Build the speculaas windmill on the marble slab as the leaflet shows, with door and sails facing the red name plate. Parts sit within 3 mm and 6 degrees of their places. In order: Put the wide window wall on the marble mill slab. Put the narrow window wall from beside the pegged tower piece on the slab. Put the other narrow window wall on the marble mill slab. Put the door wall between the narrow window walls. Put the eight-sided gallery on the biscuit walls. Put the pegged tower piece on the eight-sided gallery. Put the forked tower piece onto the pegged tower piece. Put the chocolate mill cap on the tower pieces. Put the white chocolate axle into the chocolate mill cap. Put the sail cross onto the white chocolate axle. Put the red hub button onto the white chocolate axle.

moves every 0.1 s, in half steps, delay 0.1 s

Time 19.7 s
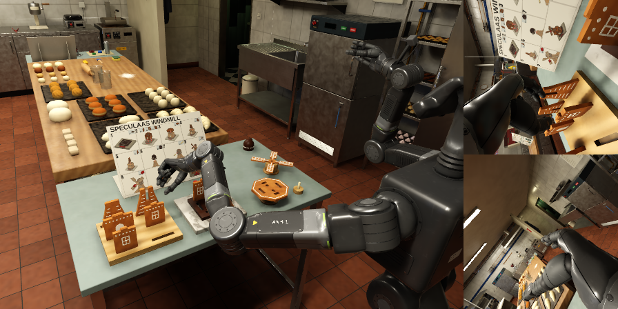C528 R611552542411488545546491588096t515488623i521606624m504606625r487607622l472604602e650637515 L449666481441573465553501415040t515480624i524426625m507425626r490459566l479461560e509642403

L490514483
hold
L503498501
hold
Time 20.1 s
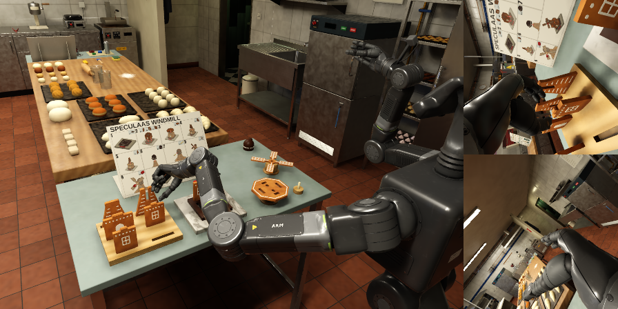C528 R611552542411488545546491588096t515488623i521606624m504606625r487607622l472604602e650637515 L446669477442573465552501415040t515480624i524426625m507425626r490459566l479461560e508643399

Lt500499500i500501500m500502500
L497512495t500495500i500505500m500506500
L490530492498500501500
L486544488i500505500m500506500
L487542489t500496500i500505500m500506500
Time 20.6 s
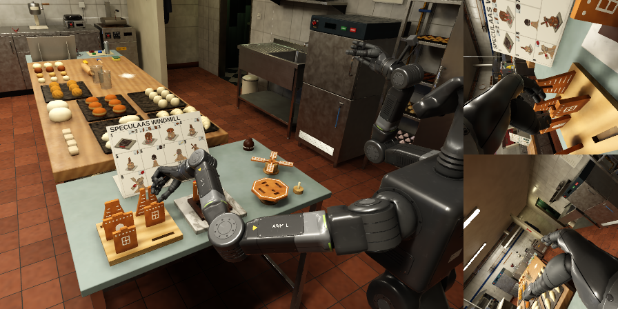C528 R611552542411488545546491588096t515488623i521606624m504606625r487607622l472604602e650637515 L445672477442573464552500415032t515477624i524429625m507430626r490459566l479461560e509644399

L489534490t500496500i500505500m500506500
L493524492t500496500i500505500m500506500
L497512495t500496500i500505500m500506500
Lt500496500i500505500m500506500
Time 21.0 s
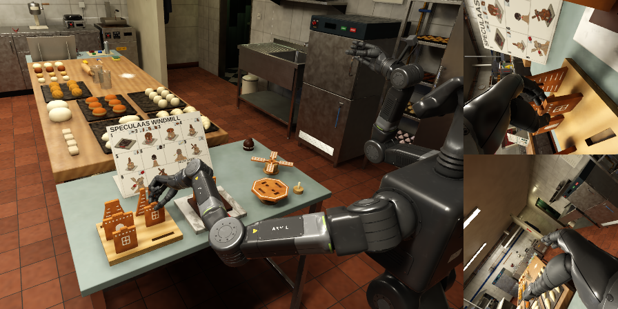C528 R611552542411488545546491588096t515488623i521606624m504606625r487607622l472604602e650637515 L442679475442573464552500415022t515473624i524435625m507437626r490459566l479461560e509646398

L502498499t500496500i500505500m500506500
Lt500496500i500505500m500506500
Lt500496500i500505500m500506500
Lt500495500i500505500m500506499
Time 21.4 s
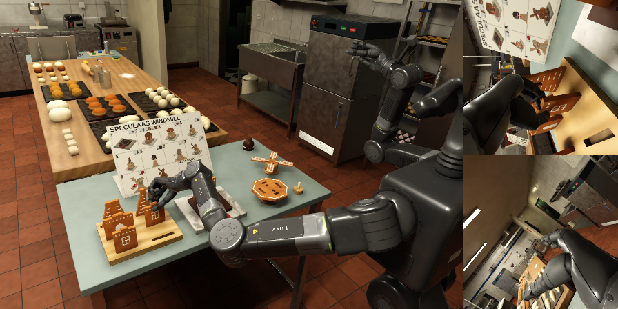C528 R611552542411488545546491588096t515488623i521606624m504606625r487607622l472604602e650637515 L442680475442573464552500415011t515468624i524441625m507444626r490459566l479461560e509647398

Lt500500499i500505500m499501499
Li500506500
Lt500493498i499502499m499505498l500500499
Lt501487497i499503498m500507497r500500498l500500498
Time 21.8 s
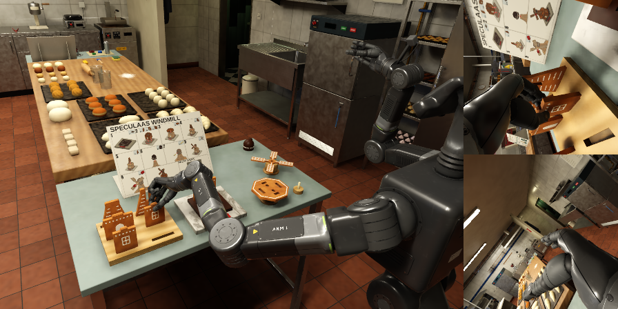C528 R611552542411488545546491588096t515488623i521606624m504606625r487607622l472604602e650637515 L442680475442573464552500415008t515469624i524446626m506446626r490459566l479461560e509647398

Lt502482496i498503497m500508497r500500497l500500497
Lt502484496i499505498
Lm499508496r500500497l501500497
L504496500t501486496i499506498m499509496r500500497
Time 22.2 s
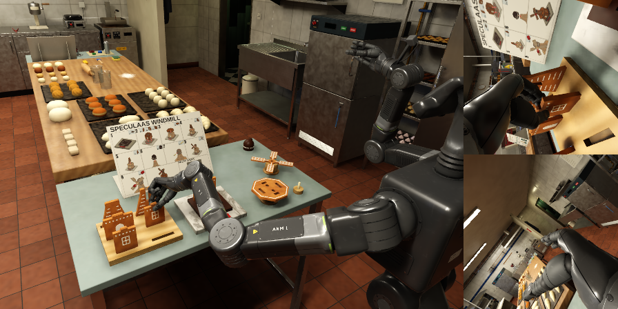C528 R611552542411488545546491588096t515488623i521606624m504606625r487607622l472604602e650637515 L442680475442573464552500415005t515466625i523445625m507447626r490459563l479460557e509647398

Ll501499498
L504496502r499500497l500500498
L503496501
Lr500500497l500500498
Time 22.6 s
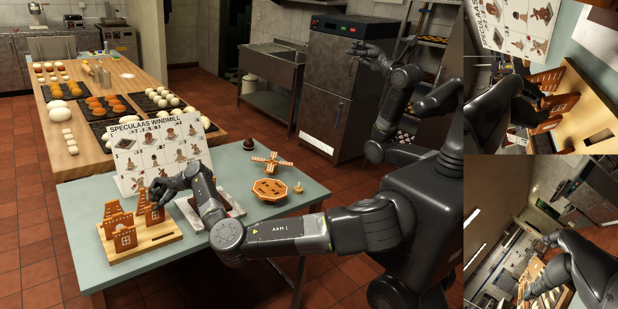C528 R611552542411488545546491588096t515488623i521606624m504606625r487607622l472604602e650637515 L442680475441573464552500415005t515466625i524446625m507447626r491459561l479460555e509647398

hold
L503488498
L503468498i499505498m498509495r500499498l500499498
L510446501500506500500
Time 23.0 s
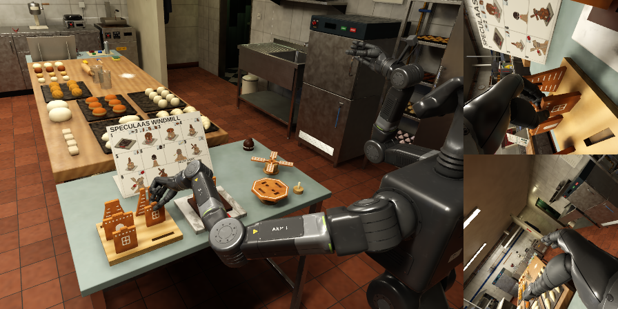C528 R611552542411488545546491588096t515488623i521606624m504606625r487607622l472604602e650637515 L442679475442573464552500415005t515467625i524446625m507447626r491460558l479460553e509646398

L524432504500518500500
L540432509500530500500r499498499l500499499
L555444509500538500500e488480456
L564458513500540500500e489482455
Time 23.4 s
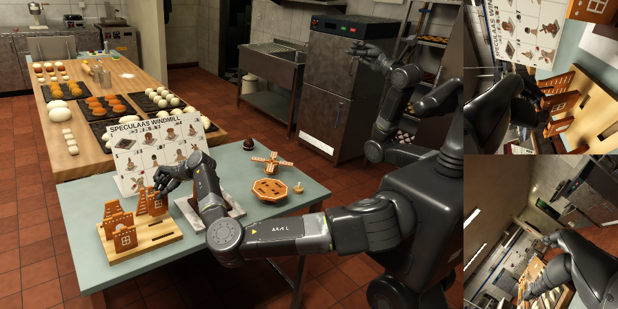C528 R611552542411488545546491588096t515488623i521606624m504606625r487607622l472604602e650637515 L447668476437573473540500408005t515466625i524445625m505447626r490458556l478458551e508643394

L568470515500540500500
L566478516500540500500
L566484516500542500500
L561488517500542500500
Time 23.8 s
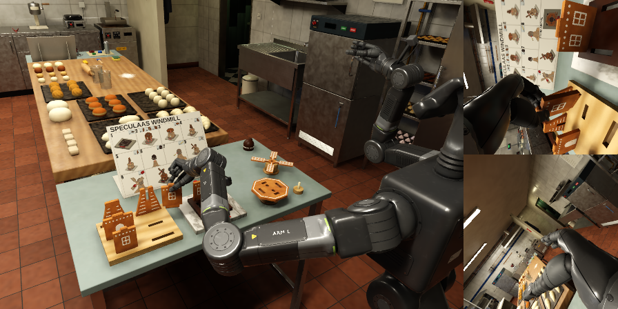C528 R611552542411488545546491588096t515488623i521606624m504606625r487607622l472604602e650637516 L459662480432572491513500401005t515466625i524445625m505447626r490457556l478458550e506640386

L560490515499542498500
L559492516499540498500
L557494517500540500500
L556496520502540499500
